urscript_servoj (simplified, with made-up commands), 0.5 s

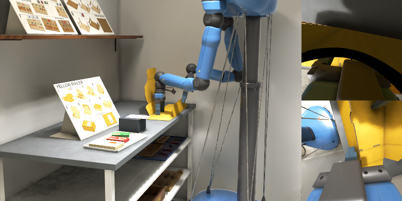R joints -18 -22 126 6 -90 -72, 326 -110 62, 20 18 -96, 98 -1 20, 0. L joints -24 6 93 0 -98 26, 437 58 15, 0 0 -100, 4 -100 0, 94. Torso joints 782. Base. Camera -305 2378 492, 32 -93 -16, -94 -33 0
right: servoj([-0.3103, -0.3900, 2.2045, 0.1098, -1.5675, -1.2591])
right: rq_move(255)
left: servoj([-0.4149, 0.0969, 1.6179, 0.0012, -1.7162, 0.4573])
left: rq_move(1)
set_torso([0.782])
set_base([0.000, 0.000, 0.0000])

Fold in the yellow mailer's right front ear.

right: servoj([-0.2179, -0.6200, 2.3125, 0.0376, -1.4735, -1.3739])
left: servoj([-0.4106, 0.0974, 1.5836, 0.0027, -1.6876, 0.4419])
left: rq_move(0)
set_torso([0.781])
